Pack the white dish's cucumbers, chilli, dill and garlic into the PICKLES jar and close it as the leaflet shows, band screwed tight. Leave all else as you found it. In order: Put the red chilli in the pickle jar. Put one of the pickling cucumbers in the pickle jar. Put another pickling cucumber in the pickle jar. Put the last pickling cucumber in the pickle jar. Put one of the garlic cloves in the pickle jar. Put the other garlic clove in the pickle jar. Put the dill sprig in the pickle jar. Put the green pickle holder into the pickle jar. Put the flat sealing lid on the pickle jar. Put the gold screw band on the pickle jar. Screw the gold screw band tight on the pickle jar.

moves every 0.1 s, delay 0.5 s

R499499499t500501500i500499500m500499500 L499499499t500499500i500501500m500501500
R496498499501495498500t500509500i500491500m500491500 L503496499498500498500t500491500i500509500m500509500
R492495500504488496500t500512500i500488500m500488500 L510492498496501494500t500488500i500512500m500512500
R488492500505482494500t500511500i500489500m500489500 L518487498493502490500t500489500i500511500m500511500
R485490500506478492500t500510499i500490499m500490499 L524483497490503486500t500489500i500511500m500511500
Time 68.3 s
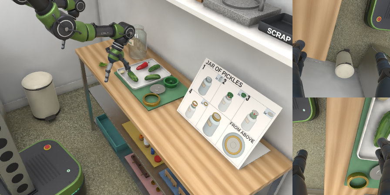C539 R450705553500600500571500570126t500425646i512574647m488574647e401617513 L373705640500600500429500430126t500575645i512426647m488426647e327613598

R483488500505476492500t500511500i500489500m500489500 L526481497489503485500t500489500i500511500m500511500
R482486500505475491500t500511500i500489500m500489500 L525482497489503486500t500489500i500511500m500511500
R482484501503475491500t500512500i500488500m500488500 L520485498492502489500t500489500i500511500m500511500
R482482501502475491500t500511500i500489500m500489500 Lt500489500i500511500m500511500
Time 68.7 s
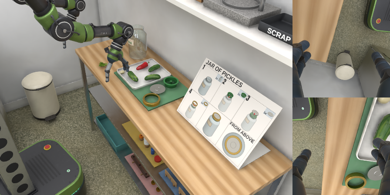C539 R449704553502600502566497575112t500435646i512564647m488564647e399618512 L375703639503600498429500430113t500566646i512436647m488436647e327613598

R482481502500475491500t500511500i500489500m500489500 Lt500489500i500511500m500511500
R482480502499475492500t500504500i500497500m500497500 Lt500499500i500501500m500501500
R481480502497475492500t500515498i500489499m500489499 Lt500490499i500508499m500508499
R481481503496475492500t500502500i500498500m500498500 Lt500496500i500504500m500504500
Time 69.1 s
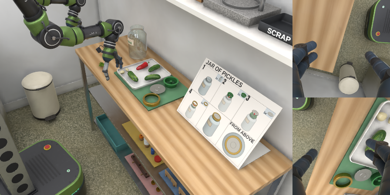C539 R445700553509599510544487589087t500447646i512552647m488552647e388623505 L383698638518597486427504432088t500553646i512448647m488448647e328611601

R481483504494475492500t500514498i500489499m500489499 Lt500490498i500508499m500508499
R480485505493476492500t500497500i500501500m500501500 Lt500479495i500517497m500517497
R480486505491476492500t500497500 Lt500501500i500501500m500501500
R479486505490477492500 Li500496501m500496501
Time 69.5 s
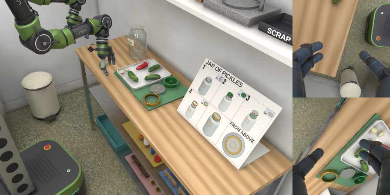C539 R439694554515598513517484597067t500457646i512542647m488542647e379626499 L385697638521596484427505432070t500544646i512457647m488457647e329610602

R483488504491481494500
hold
R495496501
hold
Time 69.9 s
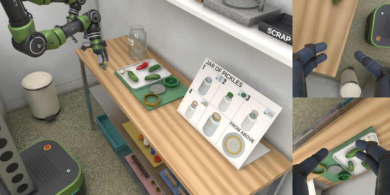C539 R434689555520597512490490599052t500466645i512535646m488535646e374627494 L385697638522596484427505432042t500529643i512469645m488469645e329610603

hold
hold
hold
hold
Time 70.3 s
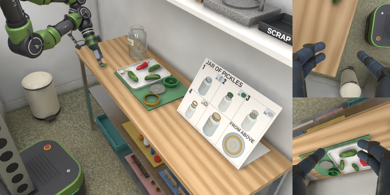C539 R429686557525597508470500596060t500461645i512538646m488538646e371627492 L385697638522596484427505432059t500539645i512462647m488462647e329610603

R498499498 L499498498
hold
L499499498
L499499498
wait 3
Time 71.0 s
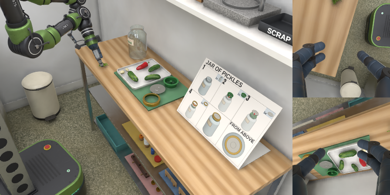C539 R429686557525597508470500595060t500461645i512538646m488538646e371627492 L385697638522596484427505432060t500539645i512462647m488462647e329610602

B501500500
B507498503
B517495507
B529492512
B538489516
B545487520
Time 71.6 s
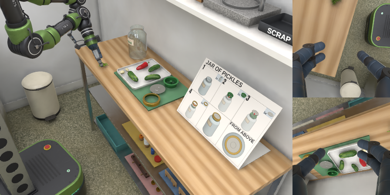C539 R428686556525597508470500595060t500461645i512538646m488538646e371627491 L385696638522596484427505432060t500539645i512462647m488462647e329610602

B549486521
B550486521
B547487520
B541489518
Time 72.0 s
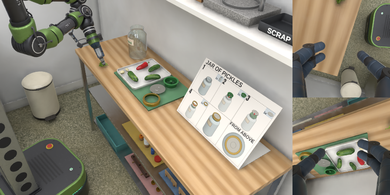C539 R432685561525596508468500595060t500461645i512538646m488538646e377627496 L388696642522596484428506431060t500539645i512462647m488462647e333610606

B533491514
B523494510
B511497505
hold
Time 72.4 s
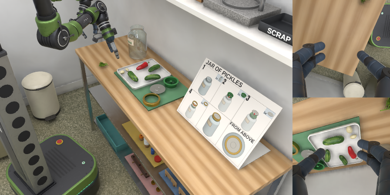C539 R449686579524597509463500593060t500461645i512538646m488538646e396627510 L399697657523596485432505427060t500539645i512462647m488462647e345610617

hold
hold
hold
L501501502499500500500
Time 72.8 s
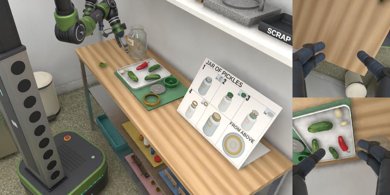C539 R458686592523597510459500591060t500461645i512538646m488538646e408628520 L406697668523596486435505424060t500539645i512462647m488462647e353611625

hold
L500499500
hold
hold
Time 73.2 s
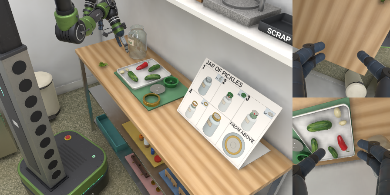C539 R458685592524597511458500591060t500461645i512538646m488538646e409628520 L405696667524596487435505424060t500539645i512462647m488462647e353611625

hold
hold
hold
hold
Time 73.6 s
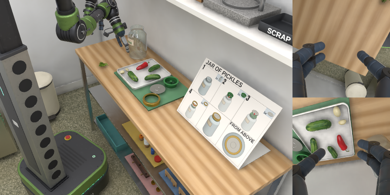C539 R459686593523597511458500591060t500461645i512538646m488538646e409627521 L406697668523596486435504424060t500539645i512462647m488462647e354610626

R500503499e500504501 L499503499e501503501
R499511499e500511501 L499510498e501510501
R499520498e500519501 L499520498e502518502
R499529499e501525502 L499528499e503522504
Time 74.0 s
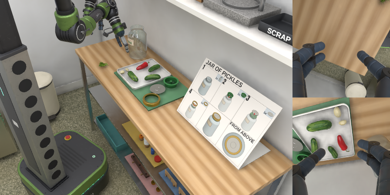C539 R458686592524597511458500591060t500461645i512538646m488538646e409627521 L405696668524596486435504424060t500539645i512462647m488462647e354610626

R499533499e501528502 L500533499e504524505
R500532500e501529502 L500532500e503525504
R500527499e500529501 L500527499e501528501
R500517499e500524501 L499517499e498526498
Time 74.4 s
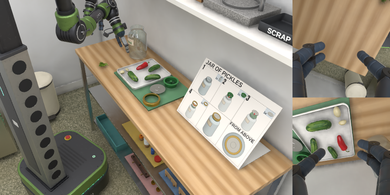C539 R458687592523597511458500591060t500461645i512538646m488538646e409628521 L405698668524596486435504424060t500539645i512462647m488462647e354611626

hold
hold
hold
hold
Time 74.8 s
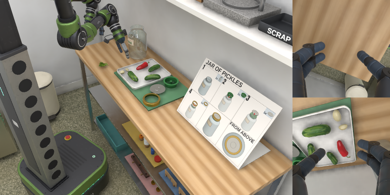C539 R458695592523597511459500591060t500461645i512538646m488538646e409637521 L405706668524596486435504424060t500539645i512462647m488462647e355618627

hold
R508502503499497502500t500505500i500495500m500495500
R517504507497493504500
R530507513496489506500
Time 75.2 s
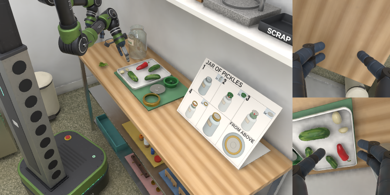C539 R458701592523597511458500591060t500461645i512538646m488538646e409643521 L405711668524596486435504424060t500539645i512462647m488462647e354625626

R538510517494486508500t500501500i500499500m500499500
R544512519494483509500t500507499i500495499m500495499
R546512519493482510500t500503500i500497500m500497500
R545511519494482509500t500506499i500495499m500495499
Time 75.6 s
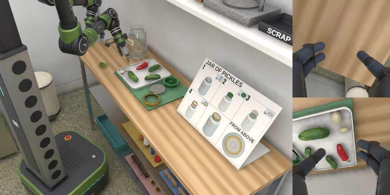C539 R459701593522597510457500590056t500463645i512536646m488536646e409643521 L405712668524596486435504424060t500539645i512462647m488462647e354625626

R542510517494484508500t500499501i500500501m500500501
R532512513495486507500
R521513508496489506500
R511510504
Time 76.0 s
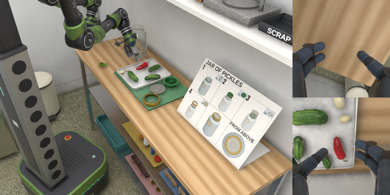C539 R471705598512599507444501583047t500468645i512532646m488532646e414641530 L405712668524596486435504424060t500539645i512462647m488462647e354625626

hold
hold
hold
hold
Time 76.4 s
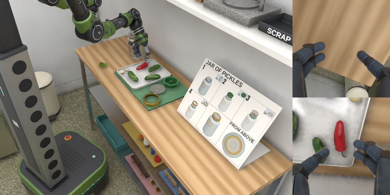C539 R483709604502600501430500572045t500469646i512531647m488531647e424637542 L405712668524596486435504424060t500539645i512462647m488462647e354625626

R500509499
R499518498500501500500
R499526497500502500500
R499528497
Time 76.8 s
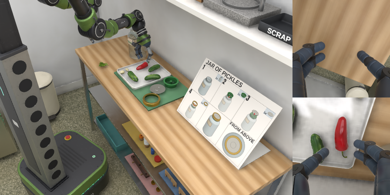C539 R485711604500600500427500569046t500468646i512531647m488531647e426635545 L405712668524596486435504424060t500539645i512462647m488462647e354625626

R499525497500502500500
R499519498
R499511499
hold
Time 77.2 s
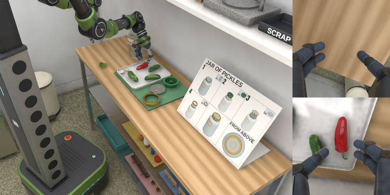C539 R485714604500600500428500569046t500468646i512531647m488531647e427635546 L405712668524596486435504424060t500539645i512462647m488462647e354625626

hold
Rt500505500i500495500m500495500
Rt500512500i500487500m500487500
Rt500513500
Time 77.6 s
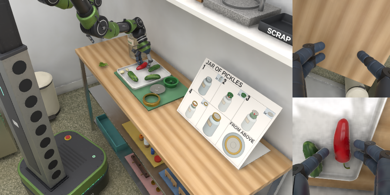C539 R485722604500600500429500570046t500468646i512531647m488531647e429634548 L405712668524596486435504424060t500539645i512462647m488462647e354625626

Rt500513500i500487500m500487500
R500499499t500502499i500499499m500499499
Rt500505497i500497498m500497498
Rt500508496i500495497m500494497
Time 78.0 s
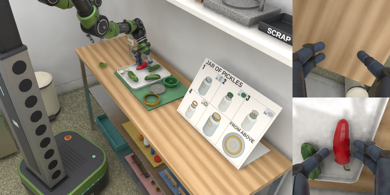C539 R485723604500600500429500571042t500470646i512529647m488529647e429633549 L405712668524596486435504424060t500539645i512462647m488462647e354625626

hold
Rt500509497i500492498m500492498
hold
hold
R499489499
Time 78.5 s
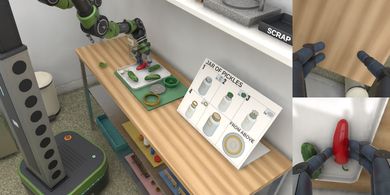C539 R485723604500600500429500571029t500477646i512523647m488523647e429633549 L405712668524596486435504424060t500539645i512462647m488462647e354625626

R499478500501499499500
R499467501506495498500
R498461503512490496500
R497457506516487495500
R495455510518485494500
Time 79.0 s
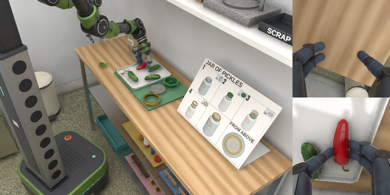C539 R485723604500600500429500571027t500478645i512522647m488522647e429633549 L405712668524596486435504424060t500539645i512462647m488462647e354625626

R494454515519484494500
R494454519520483493500
R494454522520483493500
R494453523520483493500
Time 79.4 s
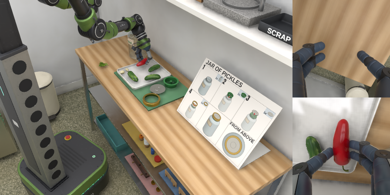C539 R485715605501600505426498568027t500478645i512522647m488522647e425636543 L405712668524596486435504424060t500539645i512462647m488462647e354625626

R493452523520484494500
R493452523520484494500
R493453524520484494500
R493455524520483493500
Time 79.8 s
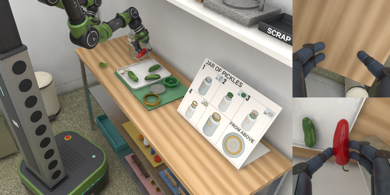C539 R483701609505597525416490553027t500478645i512522647m488522647e418640532 L405712668524596486435504424060t500539645i512462647m488462647e354625626

R493458525520483493500
R493462526520484493500
R493467528520484493500
R492473530520484494500
